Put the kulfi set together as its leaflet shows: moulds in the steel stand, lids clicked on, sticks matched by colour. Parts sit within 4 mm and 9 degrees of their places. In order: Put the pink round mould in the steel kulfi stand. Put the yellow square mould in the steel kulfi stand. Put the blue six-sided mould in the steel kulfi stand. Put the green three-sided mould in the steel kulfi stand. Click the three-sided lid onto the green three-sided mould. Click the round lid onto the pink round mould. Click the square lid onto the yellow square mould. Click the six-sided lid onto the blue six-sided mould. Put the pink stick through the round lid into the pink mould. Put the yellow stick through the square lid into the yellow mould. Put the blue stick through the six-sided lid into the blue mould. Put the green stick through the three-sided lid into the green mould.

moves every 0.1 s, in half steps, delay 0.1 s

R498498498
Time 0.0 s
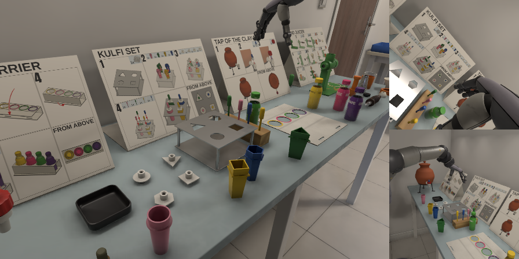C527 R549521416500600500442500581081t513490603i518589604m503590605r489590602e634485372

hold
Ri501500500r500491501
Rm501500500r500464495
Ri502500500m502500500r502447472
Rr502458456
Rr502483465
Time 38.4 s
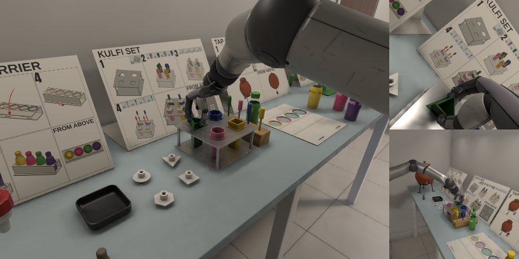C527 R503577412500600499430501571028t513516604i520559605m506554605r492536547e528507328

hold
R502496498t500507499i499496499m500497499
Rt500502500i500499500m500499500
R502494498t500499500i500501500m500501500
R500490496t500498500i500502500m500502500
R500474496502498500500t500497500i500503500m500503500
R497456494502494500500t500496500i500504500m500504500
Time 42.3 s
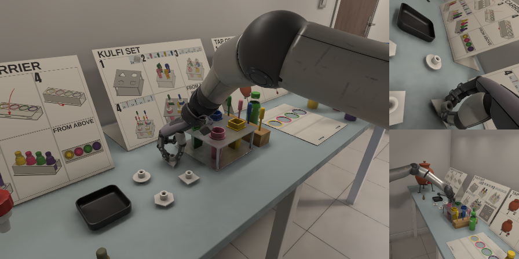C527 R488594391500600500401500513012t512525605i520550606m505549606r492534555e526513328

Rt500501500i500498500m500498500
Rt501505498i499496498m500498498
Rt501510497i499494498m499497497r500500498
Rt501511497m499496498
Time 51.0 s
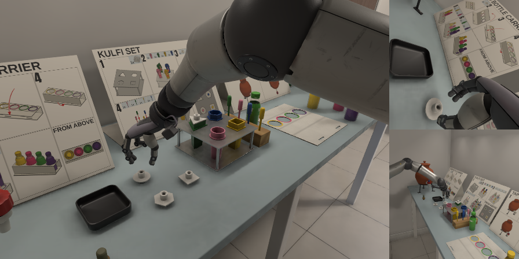C527 R471586372500600500402500522035t512516605i520563606m506563605r492534555e519507310

hold
hold
R500506498t500505500i500494500m500496500
R500514500i500493500m500495500
R500526500t500505500i500493500m500495500
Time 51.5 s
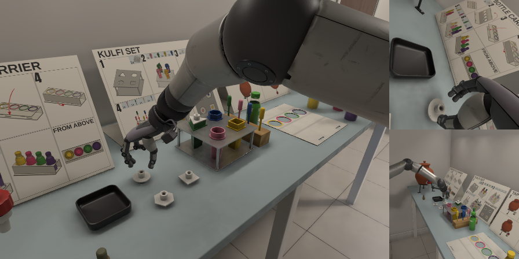C527 R471587372500600500402500522030t512518605i520560606m506561605r492534555e519507311

R500530502t500505500i500493500m500495500
R500530500t500505500i500493500m500495500
R500524500t500505500i500493499m500495500
R500516498t500505500i500493499m500495500
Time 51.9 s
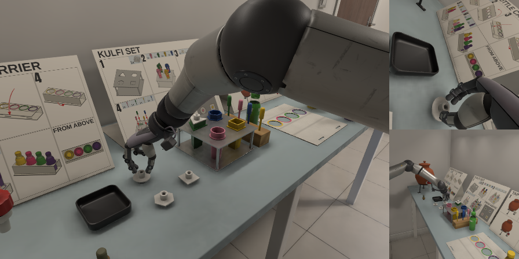C527 R471592373500600500402500522016t512524605i520551606m506555605r492534555e518510312

R500510498t500505500i500494500m500495500
Rt500499500i499500500m500495500
Rt501505498i499498499m500499499
Rt501510497i499497498m499498498r500500499
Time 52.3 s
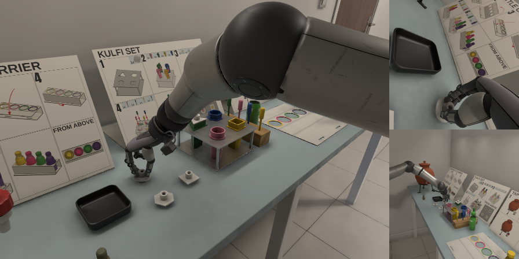C527 R471594373500600500402500522012t512525605i520547606m506551606r492534555e518511312

Rt502514496i499495498m499497498r500500497
Rm500495498
Rt501511497i499494498m500495498r500500498
R502496498r500500498
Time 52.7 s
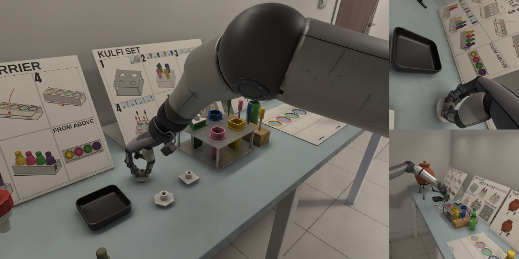C527 R471594373500600500402500522009t513528604i520547605m505551605r492534553e518511312

R502476498500498500500r500500498
R506452501500494500500
R521424508500488502500r500500498
R546408519500480502500
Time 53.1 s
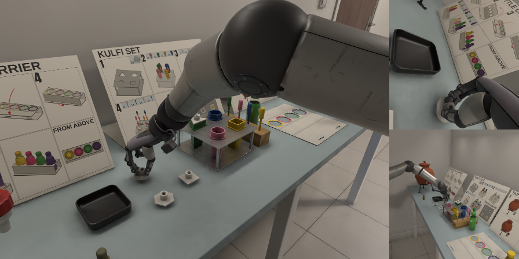C527 R471590373500600500402500520009t513527604i520547605m505551605r492534550e519508312

R579412534500472502500
R606422547500468500500r500501498
R623436556500466500500
R631440559500464500500
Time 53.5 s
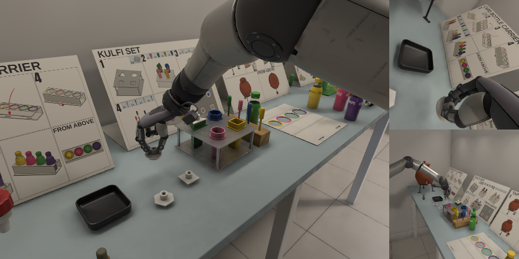C527 R483577379499600500400499506009t513527604i520547605m505551605r492534548e525499318

R633442559500464502500
R633442557500464502500t500511496r500501499
R629446557500464500500
R621454552500464500500
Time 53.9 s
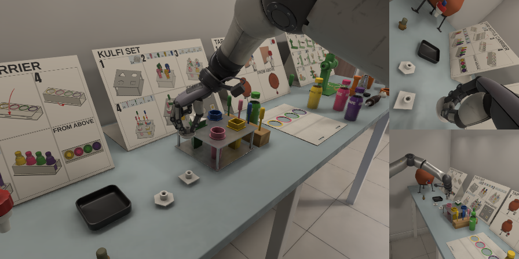C527 R503568388498600500401498486009t512528604i520547605m505551605r492535547e534495328

R594480542500470500500
R566506527500480500500
R535518514
hold
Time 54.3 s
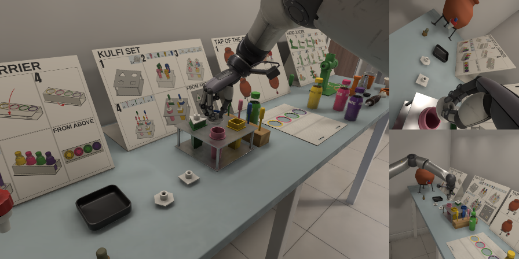C527 R517565395498600499404498471009t512528604i520547605m505551605r492536547e540497336

hold
hold
hold
R498506498
R496512500500500498500
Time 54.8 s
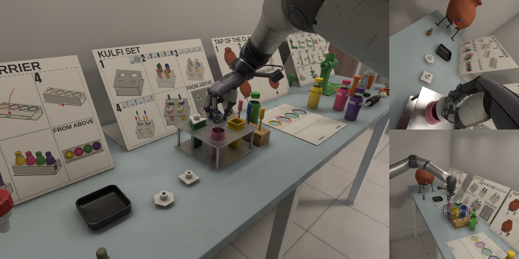C527 R519567396498600499404498471009t512528604i520547605m505551605r492536547e540497337

R496520500
R498522500
R498522498498500500500
R498520498
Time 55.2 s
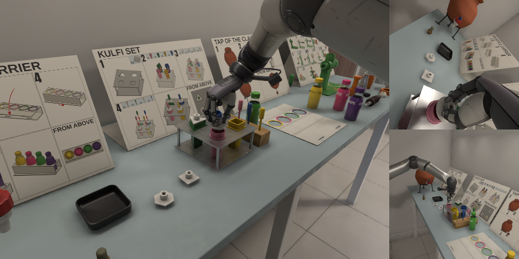C527 R518570396499600499404499471009t512528604i520547605m505551605r492536547e539499338

R500516498
R500512498
hold
hold
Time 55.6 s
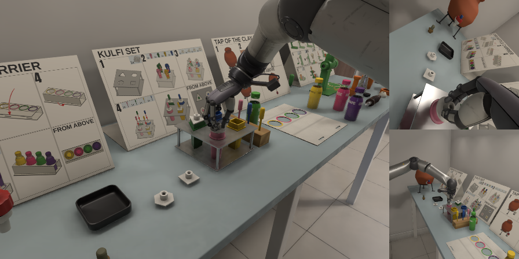C527 R518572396499600498404499470009t512528604i520547605m505551605r492536547e539501338

hold
R500512498
R500518498
R500524498
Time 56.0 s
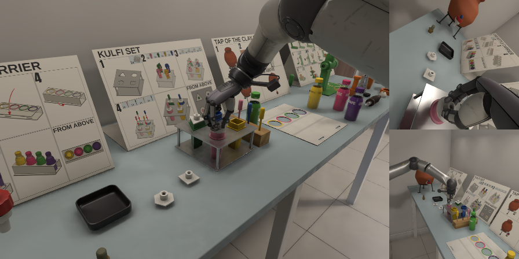C527 R518572396499600499405499470009t511527604i520547605m505551605r492536547e539501338

R500528498
R500530500
R500530500
R500532500
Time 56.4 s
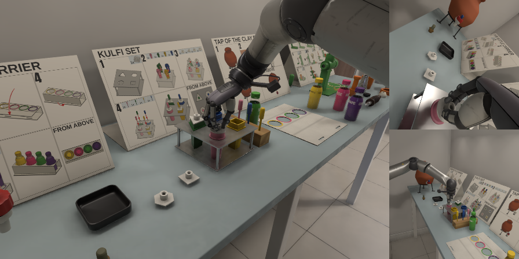C527 R518573395499600499405499470009t511527604i520546605m505551605r492536547e539502339

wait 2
R500530500
R500522500
R500512500
R500500500
R500492500
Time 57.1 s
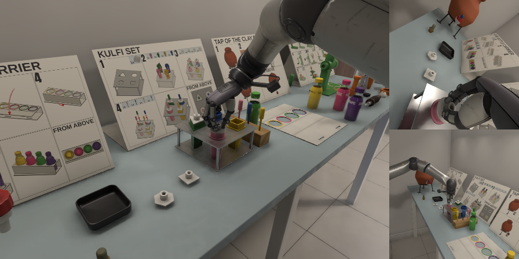C527 R518573395499600499404499470009t511527604i520546605m505551605r492536547e539501338

R500486500500500500500
R500484498
hold
hold
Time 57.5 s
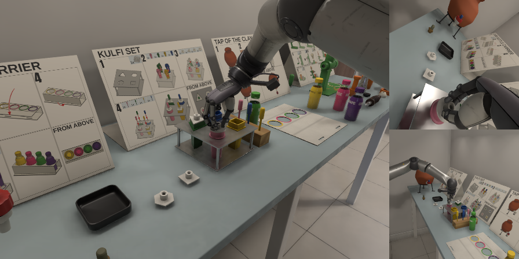C527 R518571396499600499404499470009t511527604i520547605m505551605r492536547e539500338

hold
hold
R500502498
R500506498
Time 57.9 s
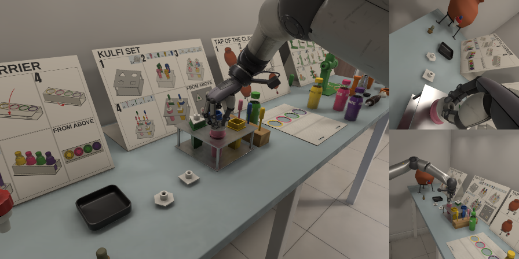C527 R518571396499600499404499470009t511527604i520547605m505551605r492536547e539500338

R500510498
R502510498
hold
hold
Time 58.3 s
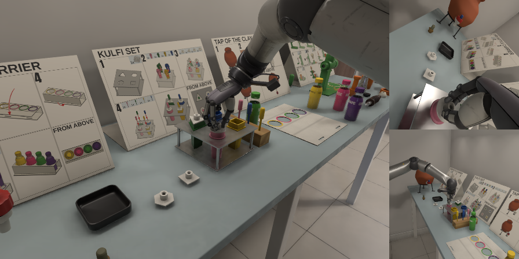C527 R518572396499600499404499470009t511527604i520547605m505551605r492536547e539501338

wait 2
R500498498t501508498i499496499m500496499
R500496498t500503500i500499500m500499500
R500494498t500499500i500501500m500501500
R500490498t500498500i500502500m500502500
R500476498t500497500i500503500m500503500
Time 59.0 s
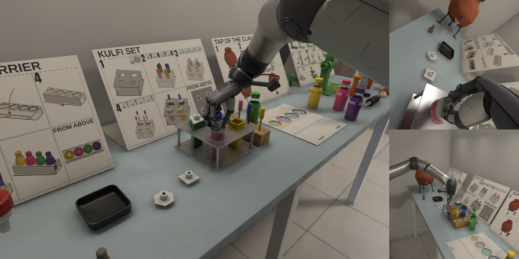C527 R518572396499600499404499470012t511526604i520548605m505553605r492536547e539500338

R498460496500504500500t500496500i500504500m500504500
R490446483500512500500t501491500i500514500m500509500r500499504
R475444467500522500500e485452450
R454476441502532500500r500499505
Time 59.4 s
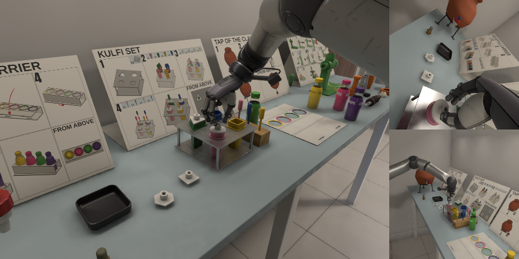C527 R517566395499600499404499474027t512519604i520557606m505560605r492535549e538496334

R435514421502536500500m500502500r500499505
R427550408500540498500
R427568406500542498500r500500503
R440582418500538498500
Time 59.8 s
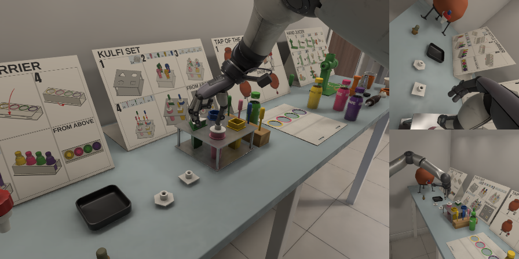C527 R507568383499600500400499493034t512516604i520563605m505563605r492534554e531492320

R454590435500532498500
R472588457500524498500
R486576477500516498500
R495550489500510500500
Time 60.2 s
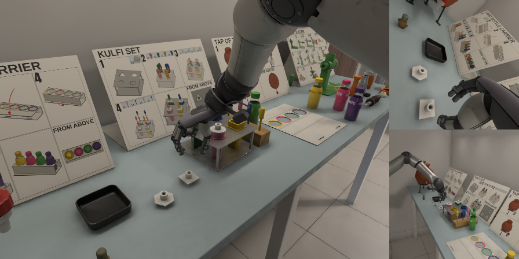C527 R500582374500600500401500510035t512516604i520563605m505563605r492534555e525496314

hold
hold
hold
hold
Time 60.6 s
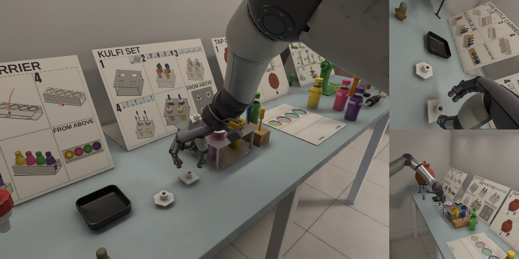C527 R500587373500600500401500513035t512516604i520563605m505563605r492534555e525497315

R500508498t501504500i500495500m500496500
R500516498t501505500i500494500m500495500
R500526498i500494500m500495500
R500530500502500500500t500504500i500494500m500495500
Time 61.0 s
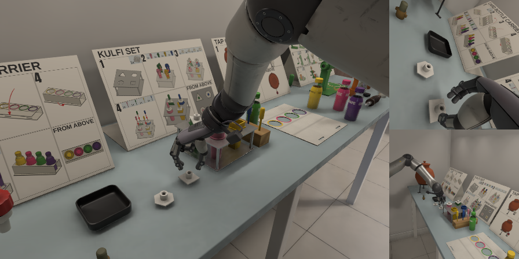C527 R500589373500600500401500513026t513520604i520557606m505558605r492534555e524499316

R500530500t500503500i500494500m500495500
R500524498t500503500i500494500m500495500
R500518498t500504500i500494500m500495500
Ri500494500m500495500
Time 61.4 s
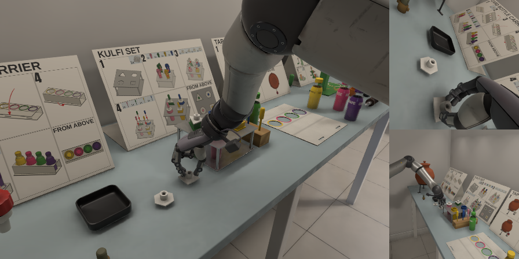C527 R499593373500600500401500513015t513523604i520550606m505552605r492534555e524501317

R500506498t500504500i500494500m500495500
Rt500499500i499498499m500495500
Rt500503499i499497499m500499499
Rt501508498i499496498m500498498r500500499
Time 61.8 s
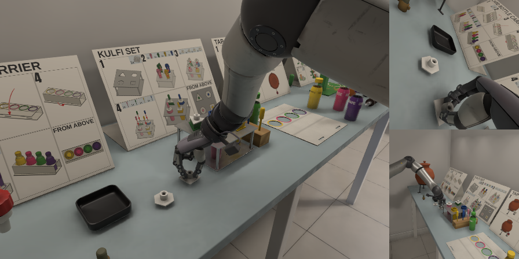C527 R499594373500600500401500513012t512523605i520547606m505548606r492534555e523502317

Rt501513497i499495498m500497498r500500497
Rt501513496
R502498500i499494498m499495498r500500498
R502478500t501511497r500500498
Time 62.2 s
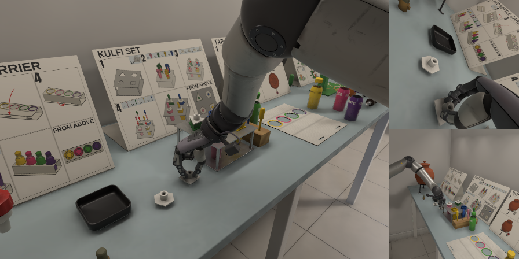C527 R499594373500600500401500513010t512525604i520546605m505549605r492534553e523502317

R502452498r500500498
R500412498
R502380498t502511497r500500498
R506358505500502500500
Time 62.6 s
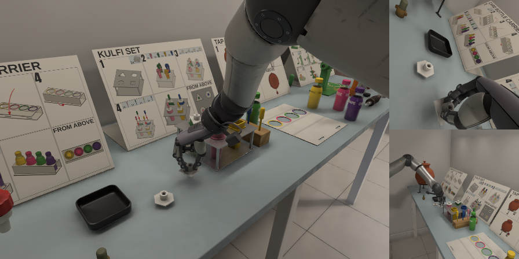C527 R499584373500600500401500513009t512525604i521546605m505549605r492534550e525495314

R515354514r500500498
R536372538500504500500
R558396564
R580436588500504502500r500501499
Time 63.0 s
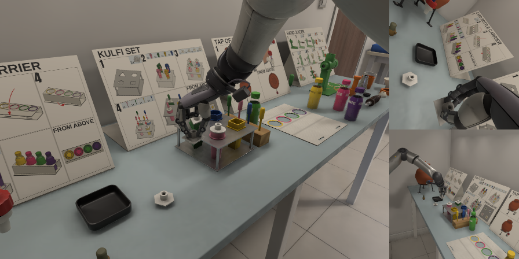C527 R503563378500600501401500515009t512525604i521546605m505549605r492534549e530486311

R592470604
R600496610500504502500
R601508613i498494498r499501499
R601512613
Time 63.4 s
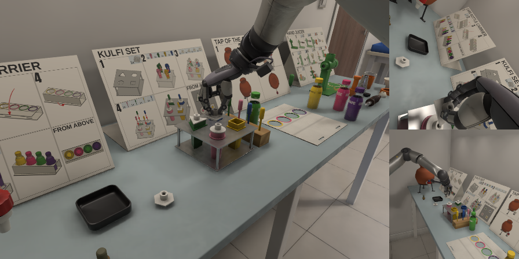C527 R518560395499600500401499516010t512525604i521546605m505549605r492535548e537488326

R596518606502504500500
R574530582
R549540551
R524532524
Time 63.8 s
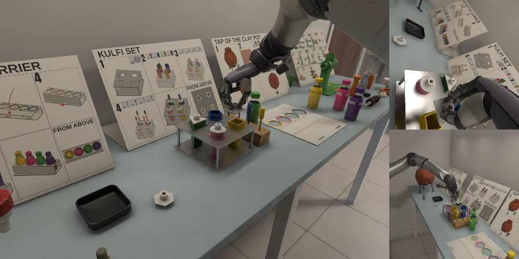C527 R530564410499600500402499518010t512525604i520546606m505549605r491536547e545495339

R509520509
hold
hold
hold
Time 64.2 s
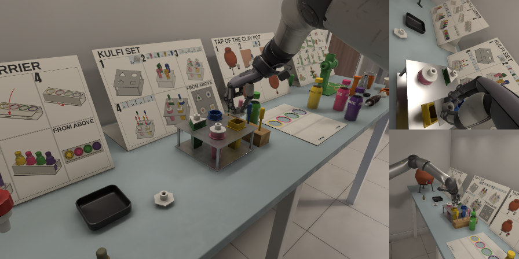C527 R532567411499600501402499518010t512525604i520546606m505549605r491536547e546497341

hold
R500504496498506500500
R501510494496510500500
R501518494496510502500
R500522496498508502500
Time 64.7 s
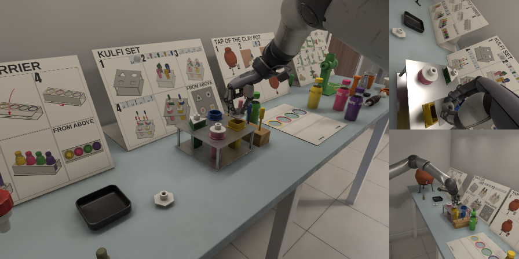C527 R532568411499600499402499522010t512525604i520546606m505549605r491536547e545497341

R500522498
R500520498
R500516498
R502512498
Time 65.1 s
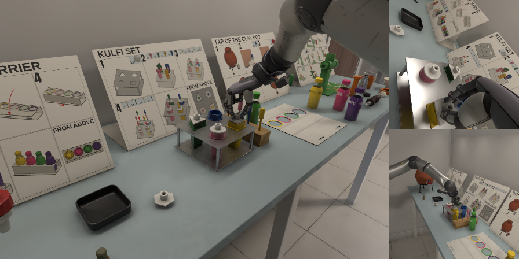C527 R532572410498600499403498524010t512525604i520546606m505549605r491536547e545498342

hold
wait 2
R500510498
R500516498
R500522498
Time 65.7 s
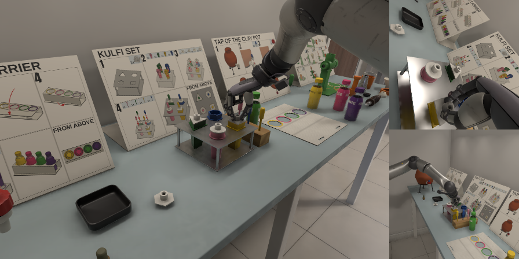C527 R532572410498600499403498524009t512525604i520546606m505549605r491536547e545499342

R500528498
R500528498
R500530498
hold
